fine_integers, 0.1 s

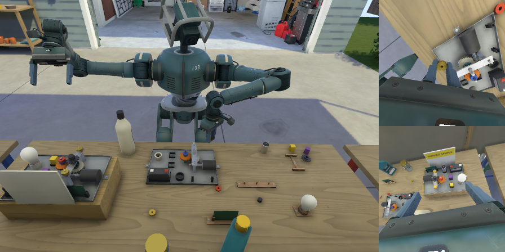R 426 -467 408, 72 7 -69, 9 -100 0, 110. L 383 133 109, 0 0 -100, 72 -70 0, 22. Base. Camera 1108 22 743, -79 1 -61, 0 100 2
42581,-46736,40778,-28447,-1336,-12280,11000,38261,13292,10928,-28889,-12240,-18,2218,0,0,0

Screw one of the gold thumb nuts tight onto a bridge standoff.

42577,-46742,40763,-28440,-1341,-12278,11000,38226,8679,11331,-28902,-12238,-28,1838,5,5,-1
